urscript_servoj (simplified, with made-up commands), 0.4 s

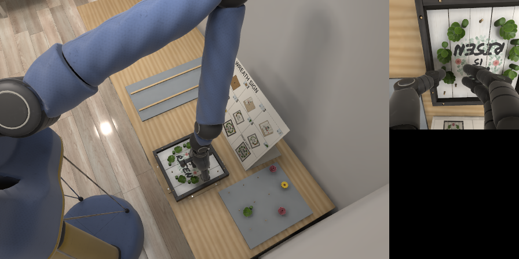R joints 134 61 120 129 20 -17 83, 103 -663 61, 0 0 -100, 96 28 0, 35, tips 0 -30 176, 15 28 178, -15 28 179. Torso joints 849. Base. Camera -342 -615 1187, 50 -3 -87, -9 -100 -2
servoj([2.3394, 1.0587, 2.0909, 2.2473, 0.3413, -0.2960, 1.4444])
rq_move(196)
set_thumb([0.000, -0.030, 0.176])
set_index([0.015, 0.028, 0.178])
set_middle([-0.015, 0.028, 0.179])
set_torso([0.849])
set_base([0.000, 0.000, 0.0000])

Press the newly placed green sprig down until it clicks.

servoj([2.3318, 1.0821, 2.1146, 2.2312, 0.3255, -0.3000, 1.4451])
set_thumb([0.000, -0.029, 0.177])
set_middle([-0.015, 0.029, 0.179])
set_base([0.000, 0.000, -0.0002])
